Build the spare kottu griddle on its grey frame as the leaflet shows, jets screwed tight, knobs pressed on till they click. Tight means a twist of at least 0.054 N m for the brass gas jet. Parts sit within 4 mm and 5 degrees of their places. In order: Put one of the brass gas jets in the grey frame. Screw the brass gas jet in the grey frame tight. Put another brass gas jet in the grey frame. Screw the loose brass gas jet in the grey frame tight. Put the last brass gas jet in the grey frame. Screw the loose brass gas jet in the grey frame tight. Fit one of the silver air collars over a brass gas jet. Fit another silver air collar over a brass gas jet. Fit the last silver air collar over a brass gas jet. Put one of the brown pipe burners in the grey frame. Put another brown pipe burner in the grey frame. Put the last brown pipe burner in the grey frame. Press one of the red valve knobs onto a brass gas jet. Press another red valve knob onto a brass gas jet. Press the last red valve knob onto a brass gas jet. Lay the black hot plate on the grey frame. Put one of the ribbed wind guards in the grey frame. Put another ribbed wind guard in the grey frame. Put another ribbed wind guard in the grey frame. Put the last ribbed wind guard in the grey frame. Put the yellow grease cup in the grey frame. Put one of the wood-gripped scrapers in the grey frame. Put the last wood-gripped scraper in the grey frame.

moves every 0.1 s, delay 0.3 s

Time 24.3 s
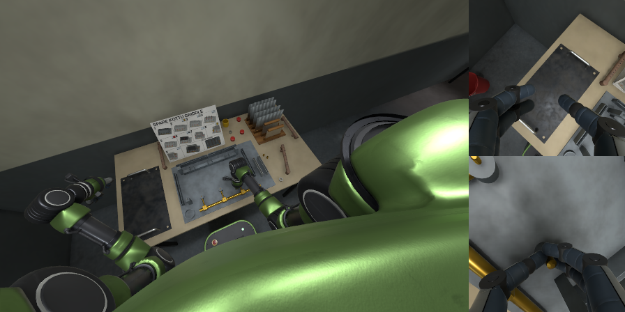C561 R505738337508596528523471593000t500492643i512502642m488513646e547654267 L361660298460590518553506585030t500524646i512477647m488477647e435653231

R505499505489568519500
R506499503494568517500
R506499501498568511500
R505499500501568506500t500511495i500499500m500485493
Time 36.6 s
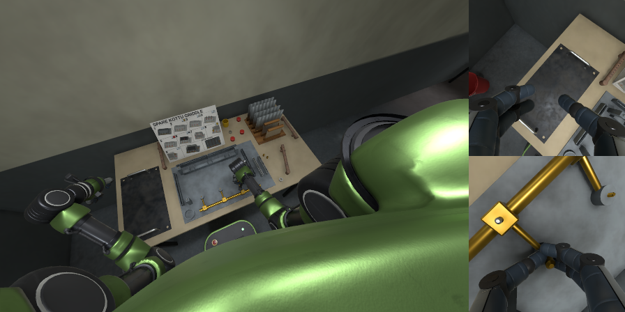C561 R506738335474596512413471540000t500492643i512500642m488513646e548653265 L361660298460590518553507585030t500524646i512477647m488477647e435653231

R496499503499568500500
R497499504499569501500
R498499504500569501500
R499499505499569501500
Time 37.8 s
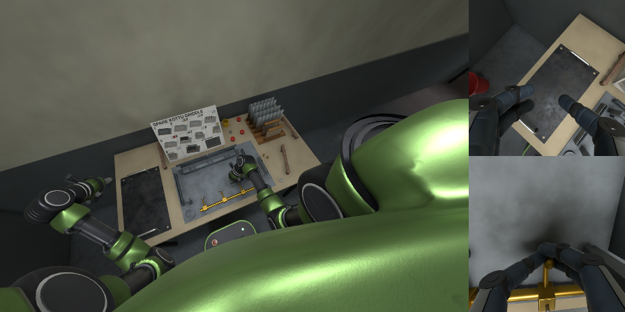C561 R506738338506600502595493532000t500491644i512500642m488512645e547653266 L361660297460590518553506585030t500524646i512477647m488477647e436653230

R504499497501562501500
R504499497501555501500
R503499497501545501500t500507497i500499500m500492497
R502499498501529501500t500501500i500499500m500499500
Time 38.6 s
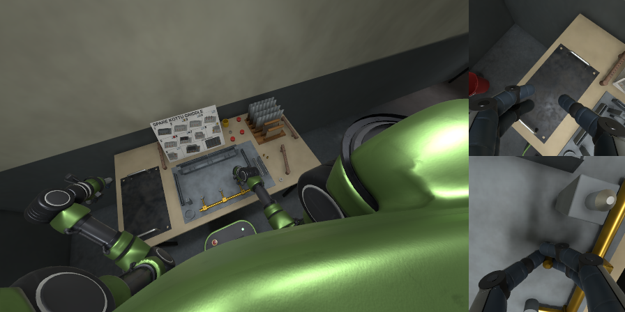C561 R508738338500600500565500424000t500488645i512499642m488512646e554652252 L361660298460590518553507585030t500524646i512477647m488477647e435653231

Rt500499499m500501500
Rm500498499
hold
Rm500498500
hold
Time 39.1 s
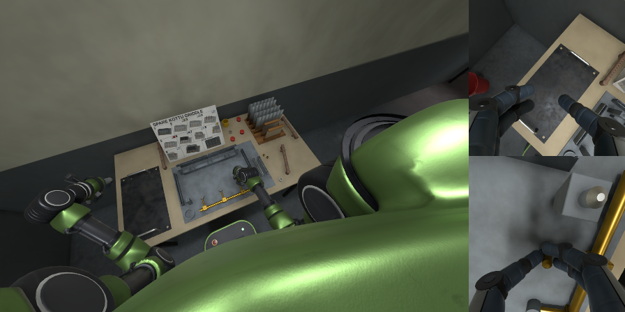C561 R508738338500600500565500424006t500486644i512503642m488514645e554652252 L361660298460590518553507585030t500524646i512477647m488477647e435653231

hold
R500499500500484500500
R499499500500469500500
R498499501501454500500
R497499501500445501500
R496499502500438500500
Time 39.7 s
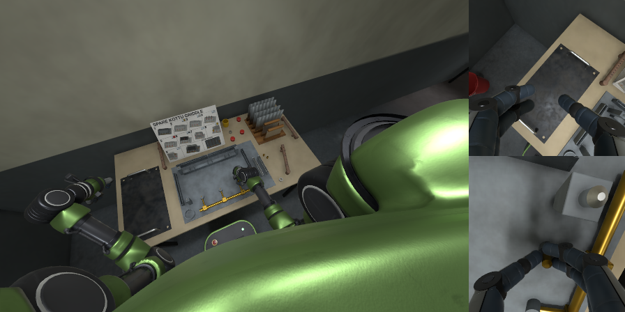C561 R508738338500600499571499429005t500485644i512503642m488512646e553652252 L361660298460590518553507585030t500524646i512477647m488477647e435653231

R496499501500434498500t500501501
R495499500501432493500i500501501
R495499498504432486500t500501500i500501500
R495499497509432482500
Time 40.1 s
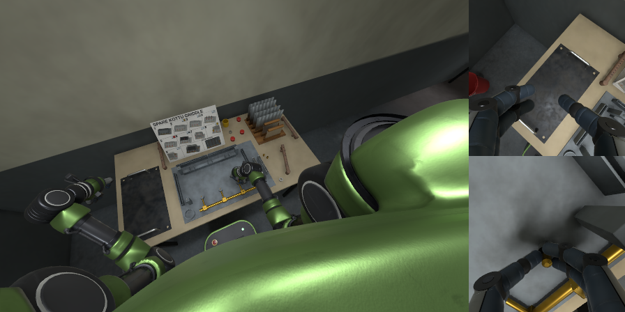C561 R506738338501600500599499486005t500485644i512503642m488512646e549653260 L361660298460590518553506585030t500524646i512477647m488477647e435653231

R497500495512433483500
R498500494512433487500m500499499
R501499495509433493500
R502500495504433497500
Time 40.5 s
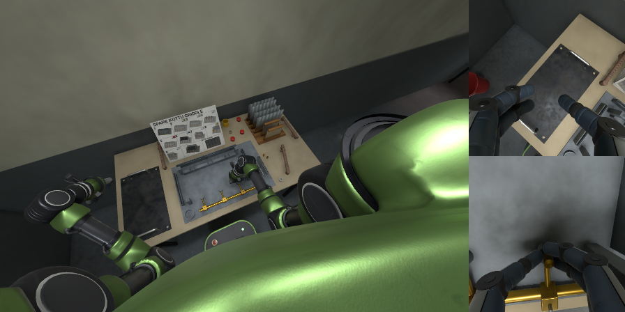C561 R505738338513598512578483560005t500486644i512504643m488513646e547653267 L361660297460590518553507585030t500524646i512477647m488477647e435653230

R504500496501433499500
R504501497500433499500t500503499m500498499
R505501498500432500500m500497499
R505501499500432500500t500504499
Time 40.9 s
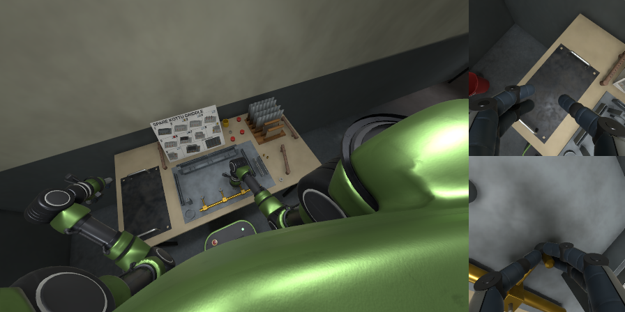C561 R505738337503595530511470595008t500484645i512504643m488514646e548653267 L361660298460590518553506585030t500524646i512477647m488477647e436653231

R505500500501433500500
R505500501501433499500t500505499m500497499
R504500502500433496500
R503500503500432492500
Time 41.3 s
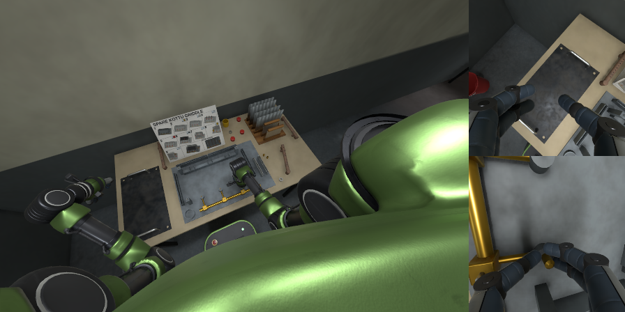C561 R505738336481596522440471574007t500484645i512504643m488514645e548653266 L361660298460590518553506585030t500524646i512477647m488477647e435653231

R501500504501432485500t500505499m500496499
R500500503503432480500t500506498
R499500502507432480500
R500499501508439484500t500501500i500507504m500501501
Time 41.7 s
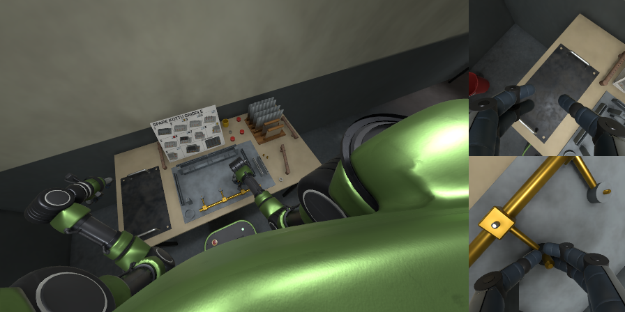C561 R506738335476597502404475510007t500485645i512504643m488513645e547653267 L361660298460590518553507585030t500524646i512477647m488477647e435653231

R500499500506459491500t500504499i500504503m500499500
R500499500504479496500t500509496i500498500m500494498
Rt500514494i500491496m500490496
R500500500500505502500t500509496i500495498m500494498
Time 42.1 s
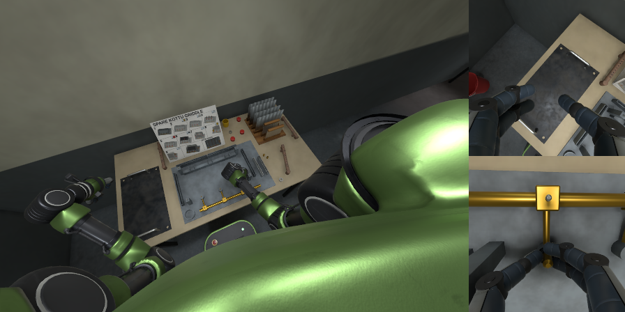C561 R508738336500600498424499435006t500487645i512508645m488513646e549653264 L361660297460590518553507585030t500524646i512477647m488477647e436653231

R499499499497526506500t500509496i500497499m500493497
R498499498495548511500t500510495i500498499m500491496
R499499498494562518500t500511495m500490496
R499499498495567521500i500498499
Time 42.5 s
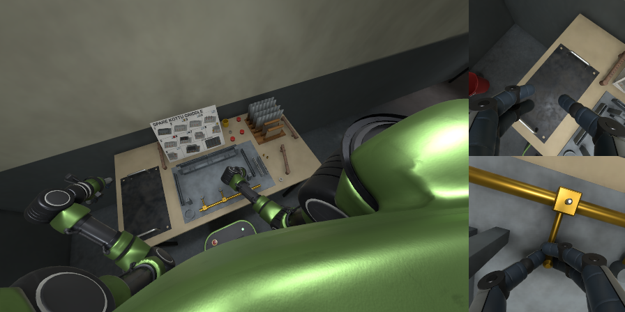C561 R507738336500600499426499433000t500490644i512502643m488512645e549653265 L361660298460590518553507585030t500524646i512477647m488477647e435653231

R498499498498568519500t500512495i500497499m500489496
R497499498501568514500
R495499499502568507500t500511496m500487495
R495499500501568503500
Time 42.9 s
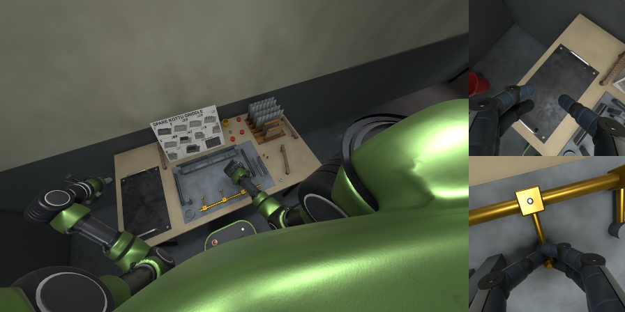C561 R507738335479598500402479495000t500490643i512501642m488512646e548653266 L361660297460590518553507585030t500524646i512477647m488477647e435653230

R494499501500568501500i500497499m500486494
R495499502500569501500
R495499503500569501500
R496499504500569501500
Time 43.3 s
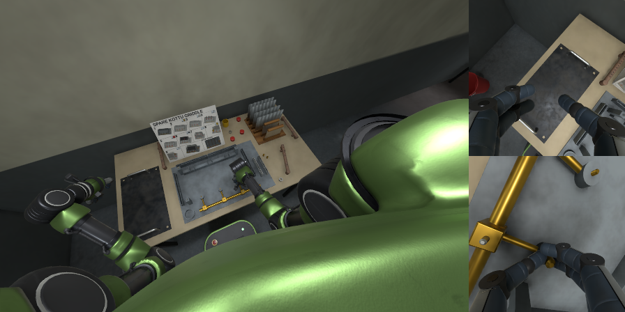C561 R505738336479596520430471565000t500491643i512500642m488512646e547653266 L361660298460590518553507585030t500524646i512477647m488477647e435653231

R497499505500568501500
R498499505499568502500
R500499506495568504500
R501499506491569508500
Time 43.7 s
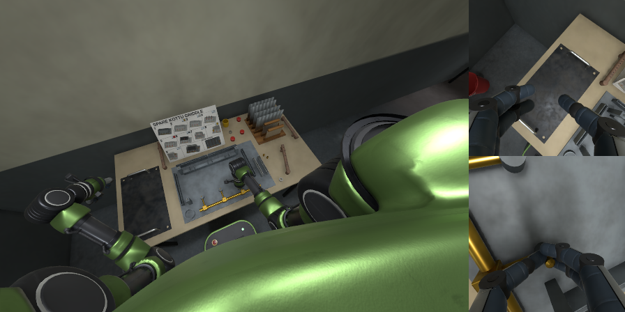C561 R505738336500596530498471596000t500491643i512500642m488512646e547653267 L361660298460590518553506585030t500524646i512477647m488477647e435653231

R504499506487569514500t500510496m500485493
R505499505488569518500
R506499503492568518500
R506499501497568513500
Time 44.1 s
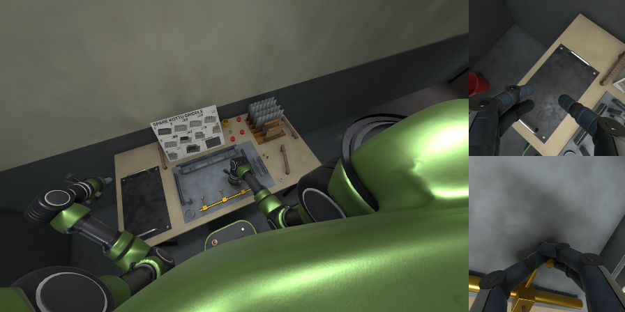C561 R505738338515598516568478570000t500491643i512500642m488512646e547653268 L361660298460590518553506585030t500524646i512477647m488477647e436653231

R506499500500568508500
R505499499501566503500
R504499498501560501500
R503499497501554500500
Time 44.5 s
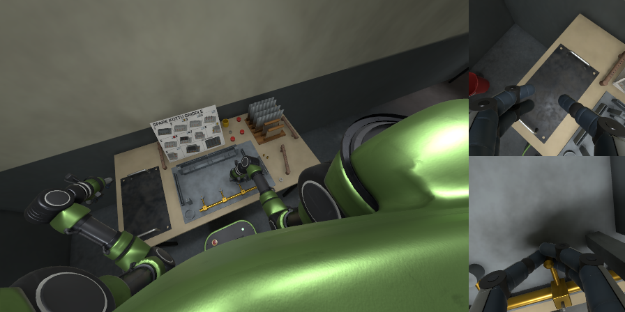C561 R506738338502600500600498500000t500490644i512500642m488511646e549653260 L361660297460590518553507585030t500524646i512477647m488477647e435653230

R502499497501543501500t500506497i500499499m500493497
R501499498501527501500t500501500i500499500m500499500
Rt500499500i500502500m500501500
Rt500498500i500503500m500502500
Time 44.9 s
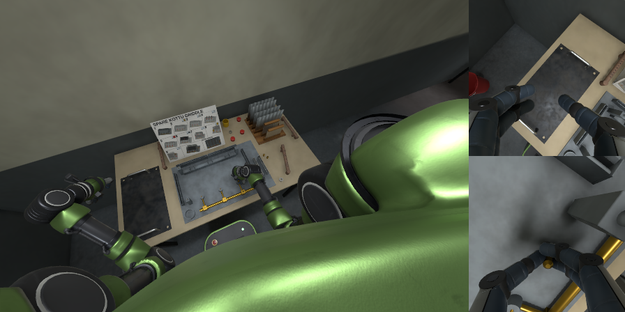C561 R508738338501600499577499436000t500490644i512499642m488511646e553652253 L361660298460590518553506585030t500524646i512477647m488477647e436653231

Rt500497499i500504500m500502499
hold
Rt500499500
Rt500499501i500507502m500500501
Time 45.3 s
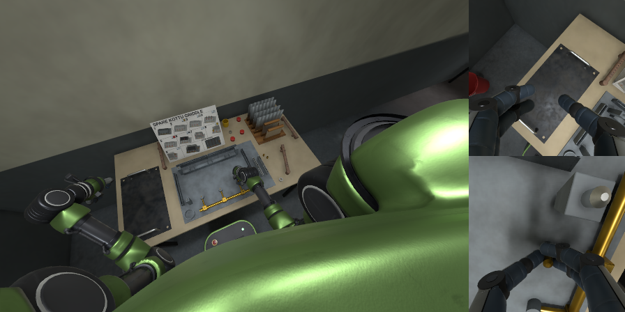C561 R507738338500600500565500424003t500487645i512501642m488514646e554652252 L361660298460590518553507585030t500524646i512477647m488477647e435653231

R501499499500493500500t500499501i500509503
R500499499500478500500t500498501i500510503m500500501
R499499501500464500500i500507503
R498500501500451500500
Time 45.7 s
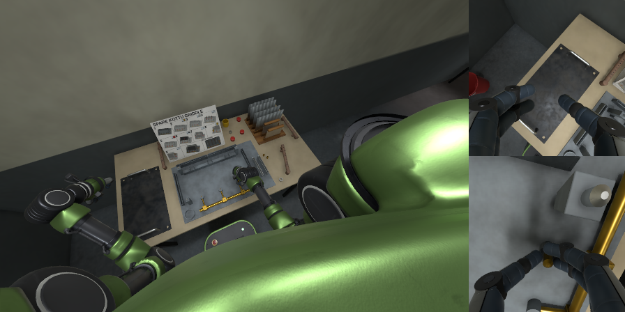C561 R507738338500600500566500425009t500485645i512508644m488515646e554652252 L361660298460590518553507585030t500524646i512477647m488477647e435653231

R497500502500441501500i500502501m500501500
R497499502501444501500
R498498501501462502500i500501500
R499498500500482501500
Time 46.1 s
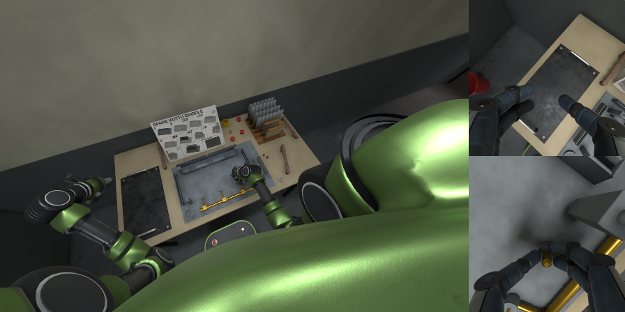C561 R507738338501600500594499466014t500484645i512514646m488515646e551653256 L361660298460590518553506585030t500524646i512477647m488477647e435653231

hold
hold
hold
R501500499
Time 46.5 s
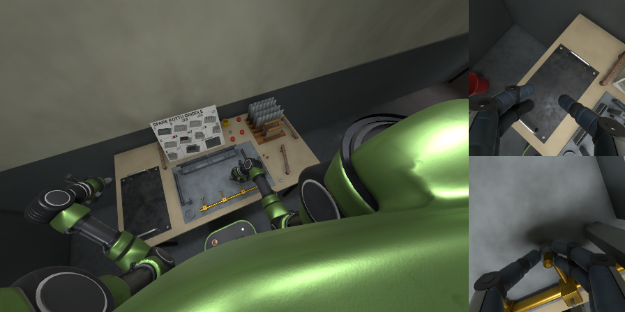C561 R506738338500600500600500499015t500484645i512515646m488516646e549653260 L361660297460590518553507585030t500524646i512477647m488477647e435653230

Rt500507497i500494498m500494498
Rt500503500i500497500m500497500
Rt500503501i500496501m500496501
Rt500496502i500497501m500502501
Ri500496500
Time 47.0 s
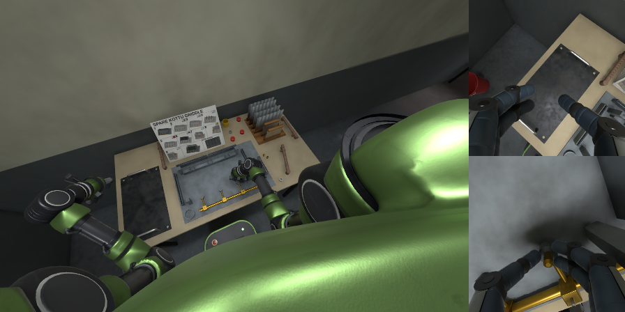C561 R506738338500600500600500499010t500487644i512513646m488514646e549653261 L361660298460590518553507585030t500524646i512477647m488477647e435653231

R500500499t500497500i500494500
Ri500495500
Rt500506498i500497499m500496499
Rt500519492i500489494m500486495
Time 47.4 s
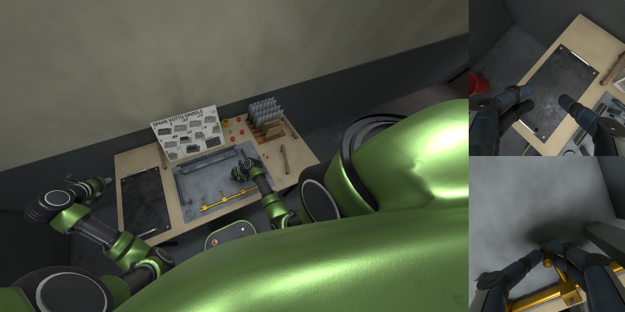C561 R506738338500600500600500499010t500484646i512509647m488515647e549653261 L361660298460590518553507585030t500524646i512477647m488477647e435653231

Rt500529484i500481488m500477489
Rt500528483i500480488m500475488
Ri500485491m500475487
Ri500488493
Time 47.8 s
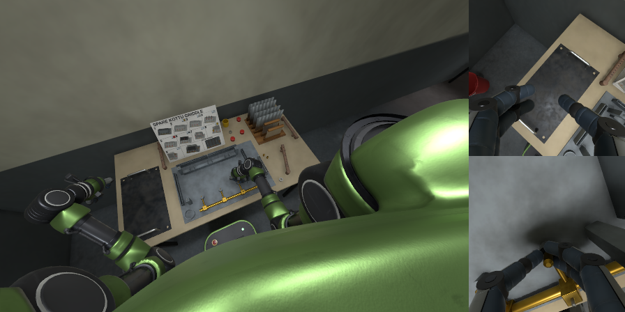C561 R506738338500600500600500499000t500490644i512501644m488512646e549653261 L361660298460590518553507585030t500524646i512477647m488477647e435653231

hold
R502499500500502500500t500525485
R502499500500508500500
R503499500500515500500
R503499500500521500500
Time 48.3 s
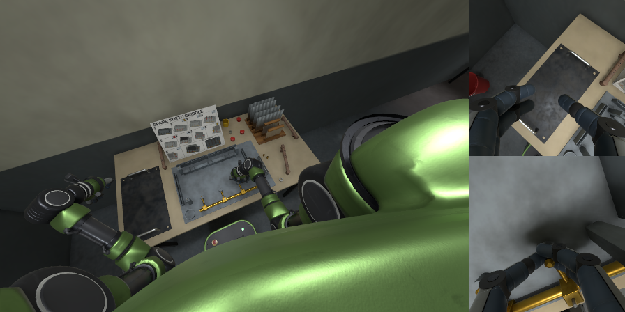C561 R506738338500600500600500499000t500491643i512496641m488512646e549653261 L361660297460590518553506585030t500524646i512477647m488477647e436653231

R503499500500523500500
R503499500501524500500
R503498499501523500500m500475487
R503498499501517501500t500525484
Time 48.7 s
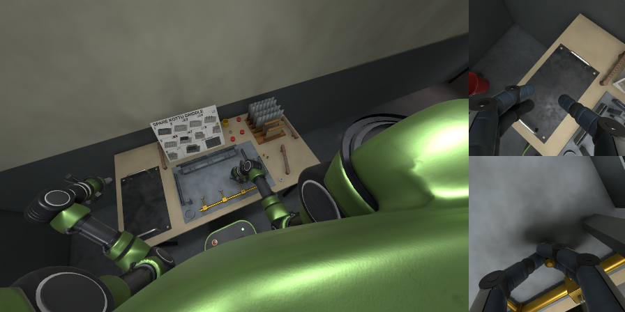C561 R506738338500600499598500479000t500492643i512496641m488512646e550653258 L361660298460590518553506585030t500524646i512477647m488477647e436653231

hold
hold
hold
R501499499500500500500
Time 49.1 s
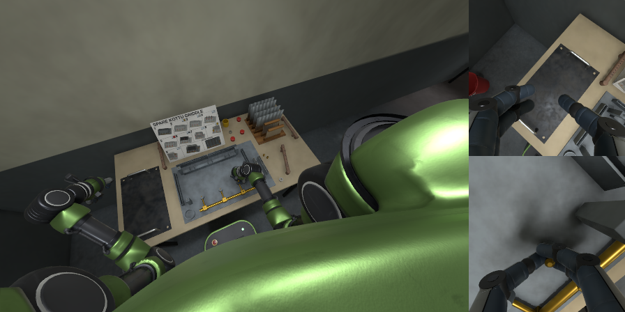C561 R506738338500600500591500459000t500492643i512496641m488512646e551653255 L361660297460590518553507585030t500524646i512477647m488477647e436653231

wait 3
Rt500522487i500490494m500479490
Rt500510496i500496498m500491497
Rt500499500i500501500m500501500
Rt500498500i500502500m500502500
Rt500497500i500503500m500503500
Rt500496500i500504500m500503500
Rt500495501i500515503m500506500
Rt500495501i500516504m500504500
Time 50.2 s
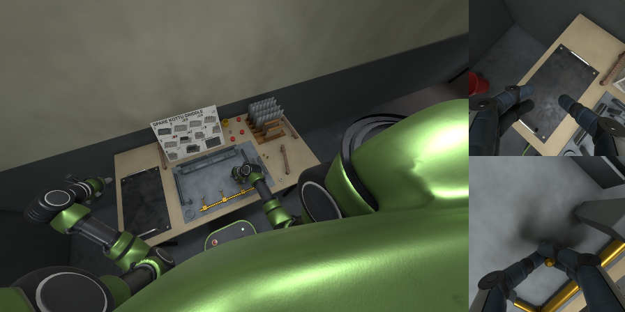C561 R506738338500600500591500459000t500489643i512498641m488514646e551653255 L361660298460590518553506585030t500524646i512477647m488477647e435653231

Rt500496501i500514504
Rt500497501i500509502
Rt500497501i500505501
R501489500500501500500i500503501
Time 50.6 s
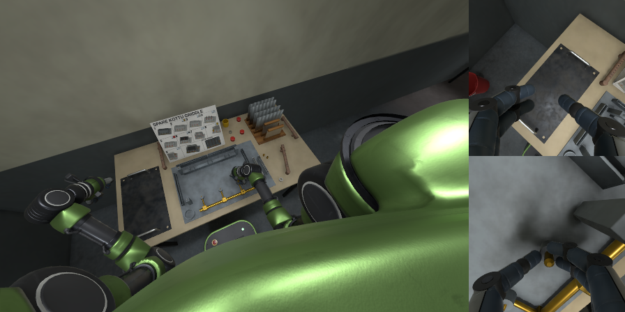C561 R506738338500600500591500459015t500483644i512513645m488519646e551653255 L361660298460590518553507585030t500524646i512477647m488477647e435653231

R503475500500502500500i500502501
R509458506500506500500
R517447512500512499500i500501500
R530447525500518499500
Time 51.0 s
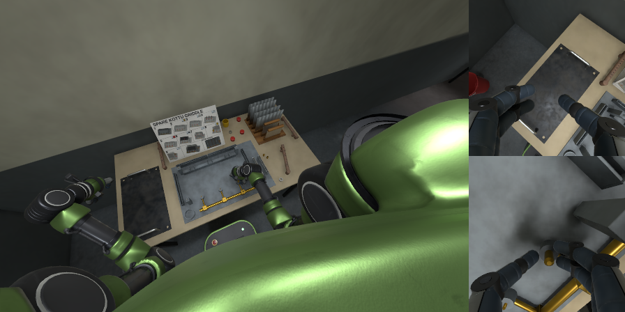C561 R506735338499600500591500458020t500481645i512518646m488519646e551652254 L361660298460590518553507585030t500524646i512477647m488477647e435653231

R541453535500523499500
R552467544500526500500
R557478549500528500500
R560490552500530500500
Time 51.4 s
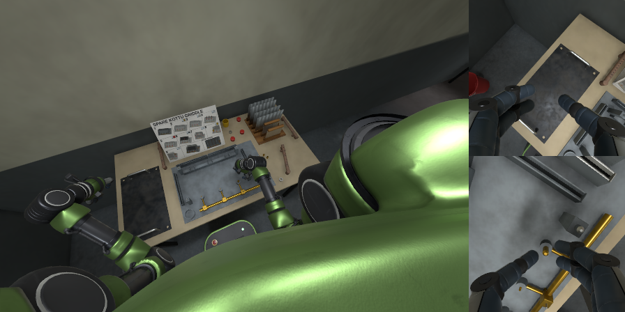C561 R515718346500600500582500442021t500481645i512519646m488519646e550652252 L361660298460590518553506585030t500524646i512477647m488477647e435653231

R561499553500530499500
R561510552500530499500
R560518551500529499500
R557529548500528499500
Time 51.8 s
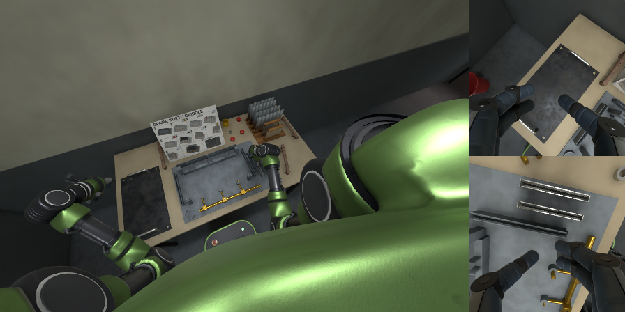C561 R534713363499600500558500418021t500481645i512519646m488519646e546653262 L361660298460590518553506585030t500524646i512477647m488477647e435653231

R552538544500526499500
R540543534501521499500
R527541522501516499500
R514530510501510498500
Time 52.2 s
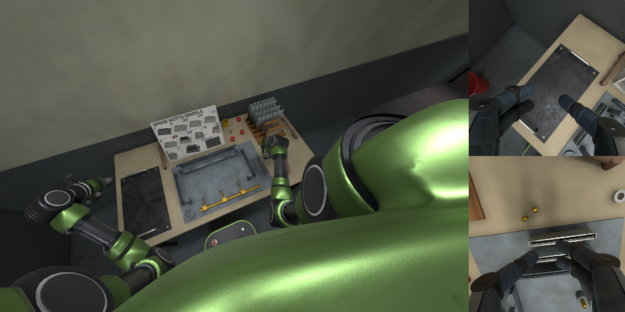C561 R555723381499600499524499403021t500481645i512519646m488519646e548653278 L361660297460590518553506585030t500524646i512477647m488477647e435653231

R505516503
hold
hold
hold
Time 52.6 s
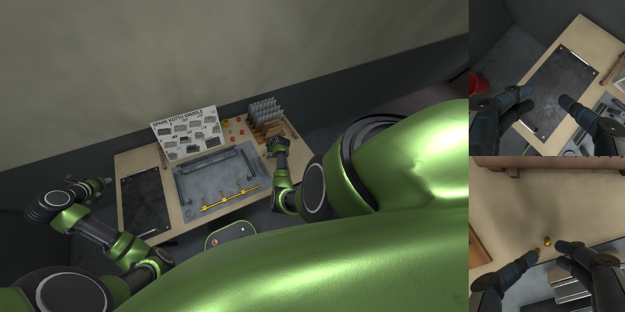C561 R560733385500600499513499401021t500481645i512519646m488519646e549652286 L361660297460590518553507585030t500524646i512477647m488477647e435653230

hold
hold
R500500500
hold
hold
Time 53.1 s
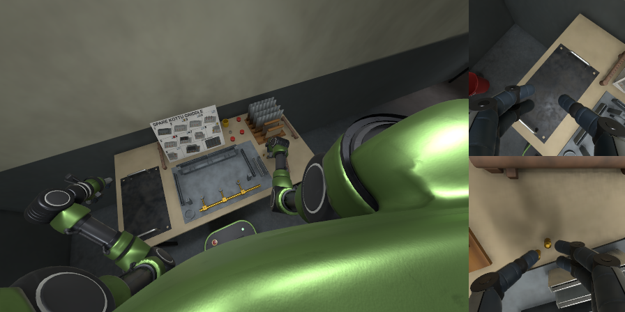C561 R560733385500600500513500401021t500481645i512519646m488519646e549652286 L361660297460590518553507585030t500524646i512477647m488477647e435653230

hold
R499511499
R498522500501499501500t500504500i500496500m500497500
R498530500m500496500
R499529500t500504500i500495500
R500520499500500500500t500504500i500495500m500496500
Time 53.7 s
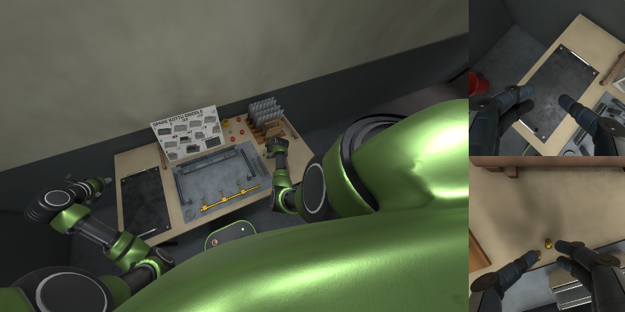C561 R560736385500600500513500401020t500481645i512518646m488519646e549651288 L361660297460590518553507585030t500524646i512477647m488477647e435653231

R500510499t500504500i500495500m500496500
Rt500504500i500496500m500496500
Rt500503500m500496500
Rt500503499i500497499m500498499
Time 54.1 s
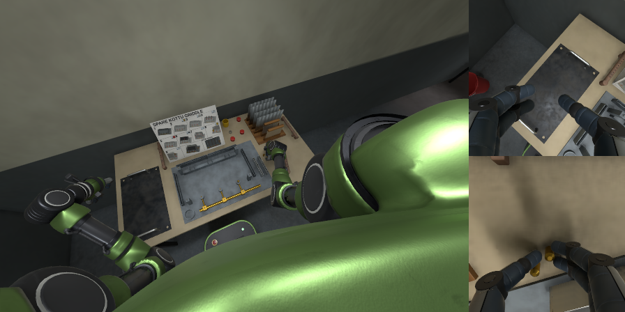C561 R559744386500600500514500401010t500486645i512512647m488514646e550650291 L361660297460590518553507585030t500524646i512477647m488477647e435653230

Rt500508497i500493498m500494498
Rt500513494i500489496m500491496
Rt500513494i500490496m500490496
Rm500489496
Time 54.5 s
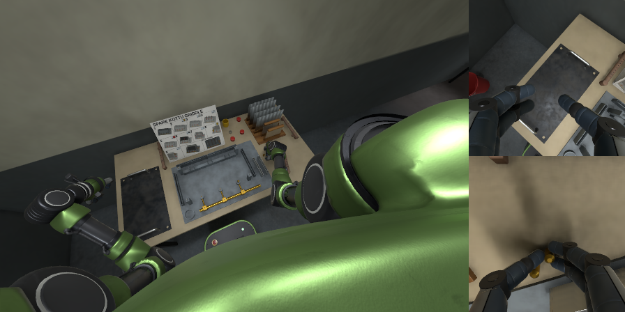C561 R559744386500600500514500401002t500490645i512508646m488511646e550650291 L361660297460590518553507585030t500524646i512477647m488477647e435653230

R500497499t500509496m500491497
R499486498500496500500i500496498
R495473495500490500500t500508497m500491497
R484462486500479500500t500507497i500497499m500492497
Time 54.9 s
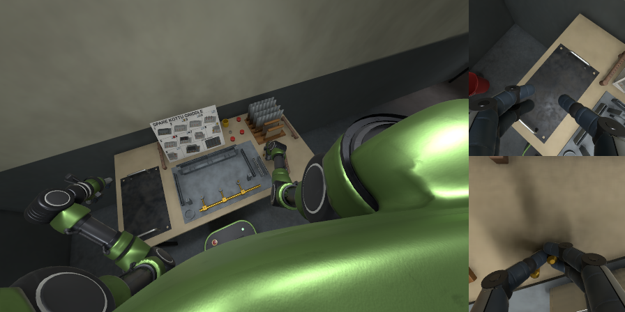C561 R559744385500600500514500401000t500493643i512504644m488511646e550650291 L361660297460590518553507585030t500524646i512477647m488477647e435653230

R470459477500469500500t500506497
R457464467500460500500t500505497i500498499m500493497
R450471462500454501500t500504498i500499499
R447480460500451501500i500499500m500494498
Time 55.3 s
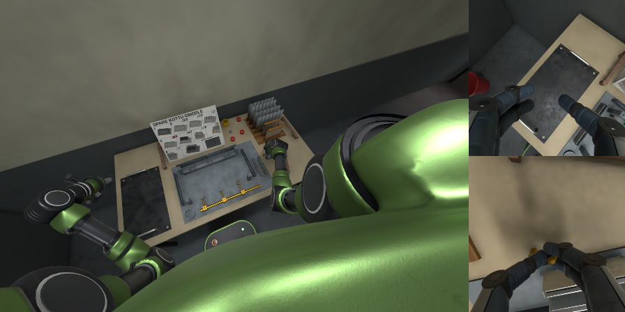C561 R555734382500600500533500406000t500493644i512504645m488512646e549652283 L361660297460590518553507585030t500524646i512477647m488477647e435653230

R447485460500450501500t500506498i500498499m500492497
R448490461499450501500t500509496i500496498m500491496
R449492461499450501500
R450494462499450501500t500507497m500491497
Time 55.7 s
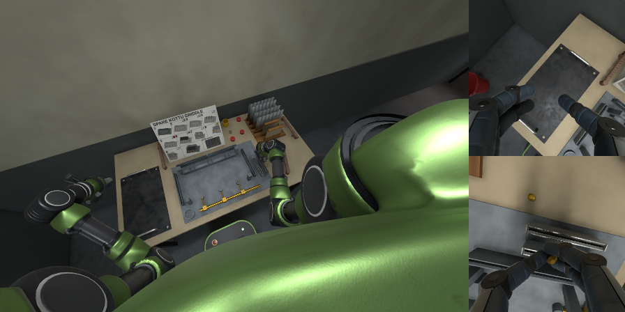C561 R538725370501600501577500437000t500492644i512504645m488512646e547653273 L361660298460590518553507585030t500524646i512477647m488477647e435653231

R450495461499450501500i500497499
R450497462499451501500
R450498462499451501500
R449499462499451501500t500506498i500498499m500492497
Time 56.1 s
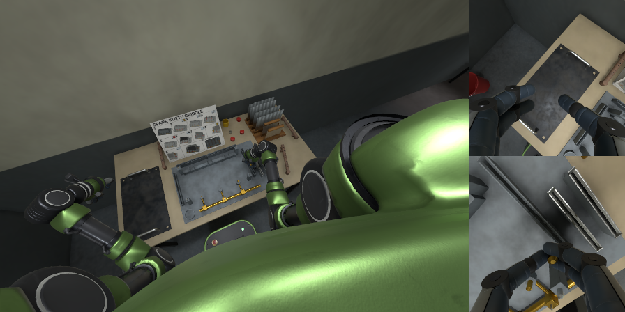C561 R521723356501600500599499490000t500493643i512504644m488512646e546653269 L361660297460590518553507585030t500524646i512477647m488477647e435653231

R448501461499450501500t500505498
R447503459499450501500i500499500m500493497
R446506458499450501500t500504498m500494498
R445512457499451500500i500500501
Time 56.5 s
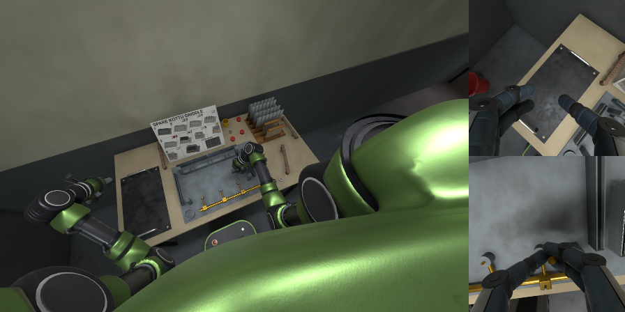C561 R503723344501600501589499546000t500493644i512504644m488512647e545653270 L361660297460590518553507585030t500524646i512477647m488477647e435653231

R446518459499454500500t500503499
R457524467499462500500i500501500m500495498
R471527477499472501500t500502499
R486520488499483501500t500501500i500502501m500496499
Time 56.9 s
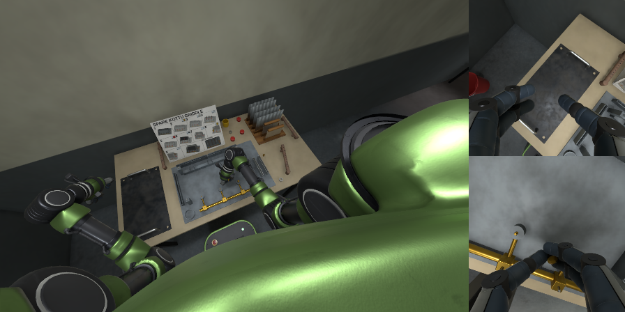C561 R485726330501600501550499587000t500493644i512504645m488512647e541653275 L361660297460590518553507585030t500524646i512477647m488477647e435653231

Ri500502501m500497499
Rm500496499
hold
R501500499t500501500m500496499
